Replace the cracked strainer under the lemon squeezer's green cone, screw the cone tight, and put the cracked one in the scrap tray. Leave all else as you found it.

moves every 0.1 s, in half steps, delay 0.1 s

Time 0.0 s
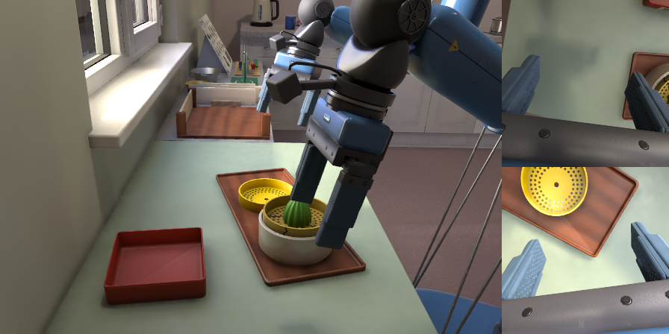C524 R520574476471593477419489558094e612544501 L521567357475597493484503599094e606539385

hold
R502498484 L508500503500502506500
R504498463501500499500 L518498508500504511500
R506496439503500494500 L524496511500504514500
R508494418504502493500 L527498511499506517500
R509492407503502494500 L528500512499506520500
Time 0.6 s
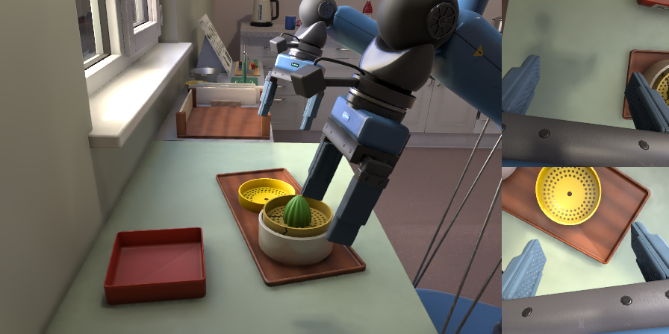C524 R520574466474594478419491558094e610544499 L524566359466594494487502599094e612542387

R509494404503500494500 L528498512501506518500
R507494405504500493500 L526496514499506517500
R509494404504502493500 L525498512499504517500
R509492404503502494500 L527498511499504517500
R509492404503500494500 L528498512501506518500
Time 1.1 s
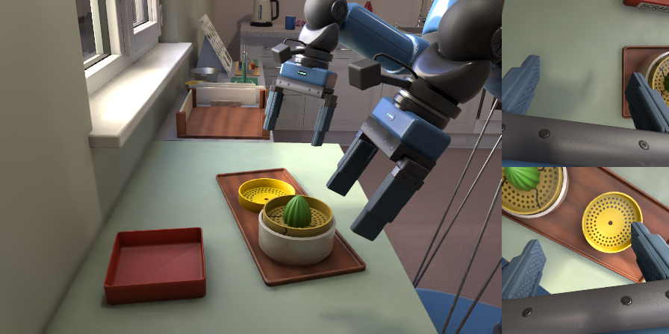C524 R523572440479596483419493559094e602541489 L532566363450587495492501600094e628545392

R509492407503500494500 L528498512501506518500
R509492407503500494500 L528498512498506518500
R507494422503500494500 L526496514498506518500
R505496441502502496500 L525496512499506517500
R503496465 L518498510500504511500
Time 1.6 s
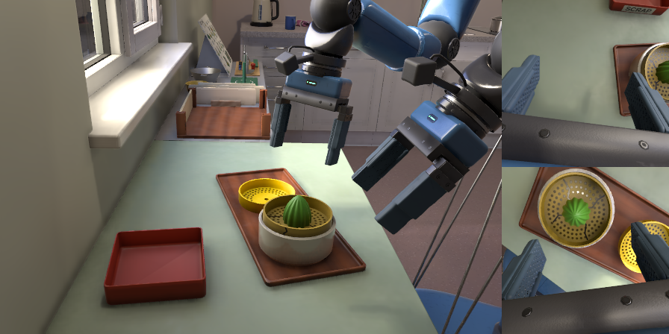C524 R525571416484598487419495559094e594534475 L540565366436577498497500600094e644546399

R502498487500500500500
L501500501
hold
hold
hold
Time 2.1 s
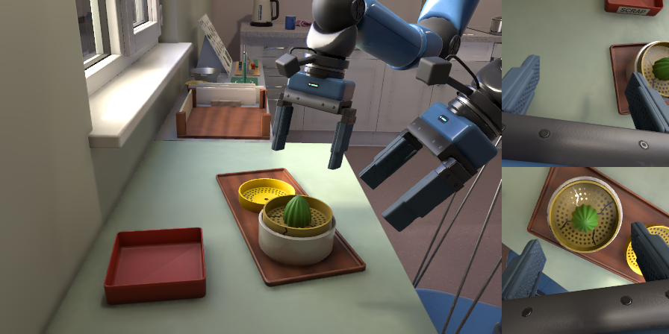C524 R525570413485598487419495559094e592532472 L541565367433574499498500600094e649545402

hold
R501510501e500512500 L500510500e500512500
R500528500e500528500 L500528500e500528500
R500540500e500538500 L500540500e501538501
R500542500e500540500 L500542500e501540501
R500538500e500540500 L500538500e500540500
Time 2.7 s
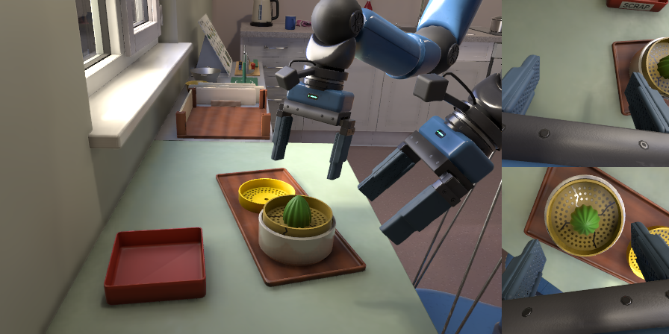C524 R525576413485598487419495559094e592537472 L541571367433574499498500600094e649550402

R500524500e499530499 L500524500e499532499
hold
hold
hold
hold
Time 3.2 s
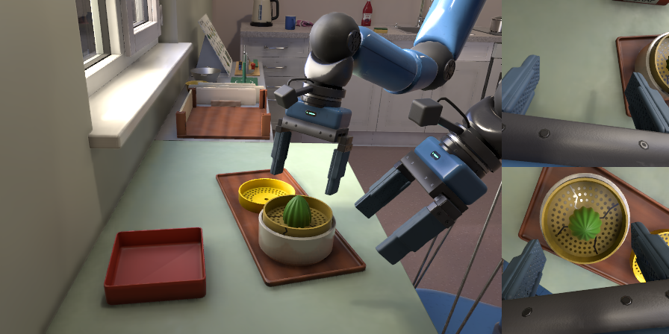C524 R525581412485598487419495559094e592543472 L541576367433574499498500600094e649556402

R499508499507500490468
R496516496515500483500
R492518494518500481500
R495516494518500481500
R497508497509500489500
